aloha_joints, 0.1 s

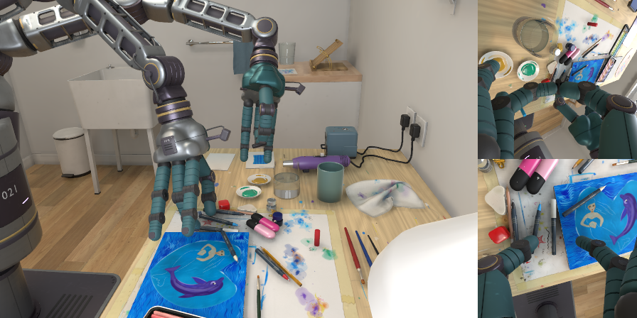R joints -56 78 -67 98 52 36 75, 765 -105 50, 24 -23 -94, -14 -97 20, 77, tips 0 -54 232, 37 161 210, 0 51 234, -37 164 207. L joints 16 64 24 49 -4 70 99, 901 93 159, 0 -61 -79, 21 -77 60, 3, tips 0 19 208, 37 -124 232, 0 -13 212, -37 -124 232. Torso joints 22. Camera 971 -868 514, -13 91 -38, 99 12 -4
[0.273, 1.120, 0.425, 0.862, -0.075, 1.219, 1.731, 0.02, 0.000, 0.019, 0.208, 0.037, -0.124, 0.232, 0.000, -0.013, 0.212, -0.037, -0.124, 0.232, -0.969, 1.361, -1.171, 1.709, 0.914, 0.635, 1.301, 0.38, 0.000, -0.054, 0.232, 0.037, 0.161, 0.210, 0.000, 0.051, 0.234, -0.037, 0.164, 0.207, 0.022]

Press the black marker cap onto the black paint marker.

[0.273, 1.120, 0.424, 0.863, -0.075, 1.219, 1.731, 0.00, 0.000, 0.012, 0.204, 0.037, -0.124, 0.232, 0.000, 0.001, 0.203, -0.037, -0.124, 0.232, -0.984, 1.349, -1.185, 1.718, 0.904, 0.641, 1.305, 0.32, 0.000, -0.055, 0.232, 0.037, 0.164, 0.207, 0.000, 0.038, 0.214, -0.037, 0.164, 0.207, 0.022]
